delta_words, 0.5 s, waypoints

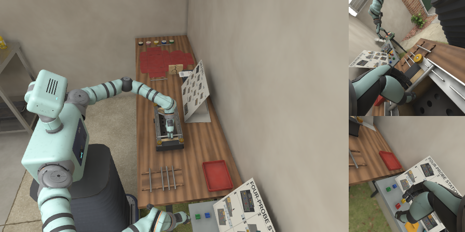R 18 976 318, 0 100 0, 91 0 41, 33, tips 13 17 105, 20 62 105, 5 62 106. L -31 1041 845, 0 100 1, -16 -1 99, 15, tips 12 -25 104, 18 -51 105, 3 -53 105. Base. Camera 2026, 0 72 70, 100 0 0

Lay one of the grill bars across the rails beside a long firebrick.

R right 0 close 1t500500500i500501500m500499499 L up 17 open 8t501502499i500493501m500496501 B500500500
